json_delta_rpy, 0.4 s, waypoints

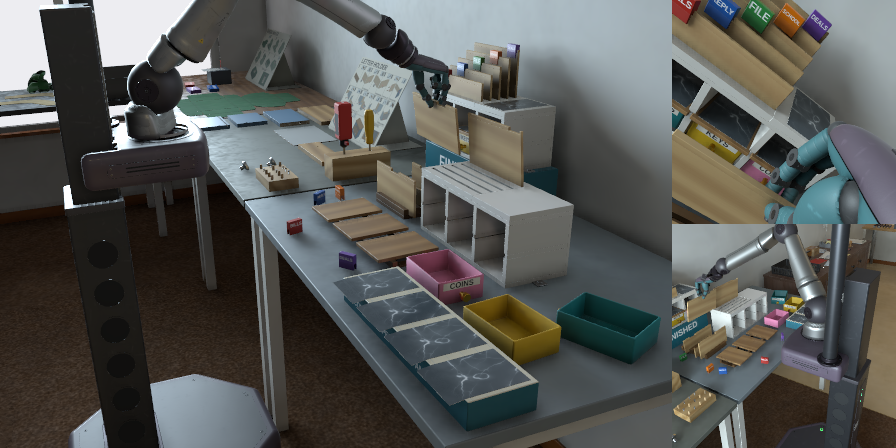R 726 -20 288, 22 1 -98, 98 -1 22, 1, tips 15 37 125, 24 52 125, 6 53 126, -10 41 57, -21 40 52. Base. Camera -107 -1519 630, 33 87 -36, 93 -36 -3

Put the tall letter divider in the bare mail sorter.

{"arm": {"position": {"x": -19.5, "y": -105.9, "z": 6.7}, "rotation": {"roll": -2.3, "pitch": -4.5, "yaw": -0.7}, "grip": 0.00, "thumb": {"thumb_x": 1.1, "thumb_y": 17.1, "thumb_z": -7.0}, "index": {"index_x": -2.5, "index_y": -8.6, "index_z": -2.8}, "middle": {"middle_x": -0.7, "middle_y": -8.6, "middle_z": -4.3}, "ring": {"ring_x": 0.2, "ring_y": 2.4, "ring_z": -1.4}, "little": {"little_x": -0.2, "little_y": 1.5, "little_z": -0.4}}}
